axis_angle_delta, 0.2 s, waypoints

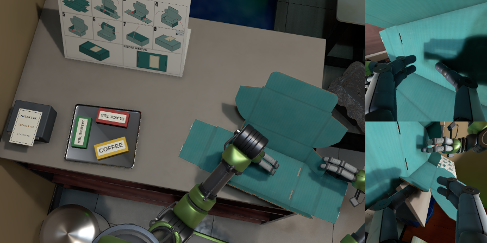R 523 -204 71, 14 96 -25, -2 26 97, 43, tips 0 -31 145, 12 30 147, -12 30 146. L 472 -28 34, -5 -61 -79, 24 76 -60, 38, tips 0 27 145, 12 -28 146, -12 -28 146. Base. Camera 134 137 1365, 28 9 -96, 33 -94 0

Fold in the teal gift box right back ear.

right position: -2.3 3.5 1.0; rotation: -0.16 0.09 -0.98 3.8; thumb: 0.0 0.0 0.0; index: 0.0 0.0 0.0; middle: 0.0 0.0 0.0
left position: -0.1 -0.1 -1.3; rotation: -0.85 0.52 0.00 0.7; gripper: 6.9; thumb: 0.0 3.0 0.1; index: 0.0 0.0 0.0; middle: 0.0 0.0 0.0
base: 0.0 0.0 0.0
